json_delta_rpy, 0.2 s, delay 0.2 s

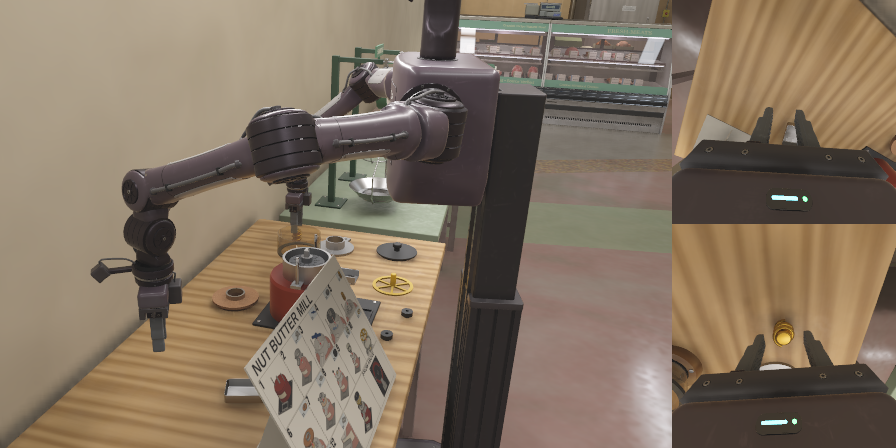R 397 -558 54, 0 0 -100, -13 -99 0, 54. L 542 317 174, 0 0 -100, 25 -97 0, 30. Base. Camera 187 1230 780, 4 -93 -37, -100 -6 3

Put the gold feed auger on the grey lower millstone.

{"right": {"position": {"x": -0.2, "y": 0.3, "z": -9.1}, "rotation": {"roll": 0.0, "pitch": -0.1, "yaw": 0.0}}}
